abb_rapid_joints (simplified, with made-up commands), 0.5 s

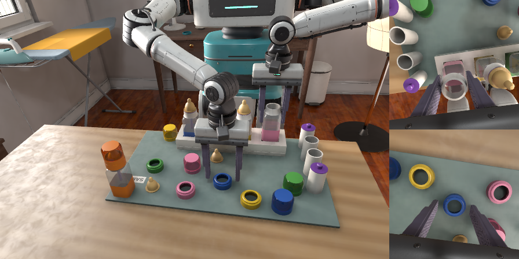R joints 86 6 -108 67 -86 72 -120, 517 -17 45, 0 0 -100, 1 -100 0, 70. L joints 98 35 -108 126 -92 75 -89, 332 112 120, 0 0 -100, 0 -100 0, 51. Torso joints 378. Base. Camera 1050 57 558, -80 -21 -56, -21 98 -7
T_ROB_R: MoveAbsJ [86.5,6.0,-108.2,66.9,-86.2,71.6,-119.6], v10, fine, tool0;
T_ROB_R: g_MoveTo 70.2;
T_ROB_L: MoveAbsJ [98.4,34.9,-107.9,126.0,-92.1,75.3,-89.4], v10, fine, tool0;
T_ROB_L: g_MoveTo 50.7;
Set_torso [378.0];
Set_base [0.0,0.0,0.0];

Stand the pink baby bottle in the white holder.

T_ROB_R: MoveAbsJ [84.3,5.1,-108.9,64.6,-86.8,70.3,-120.5], v50, fine, tool0;
T_ROB_R: g_MoveTo 30.2;
T_ROB_L: MoveAbsJ [95.5,34.3,-109.9,125.2,-96.1,73.6,-88.8], v50, fine, tool0;
T_ROB_L: g_MoveTo 40.8;
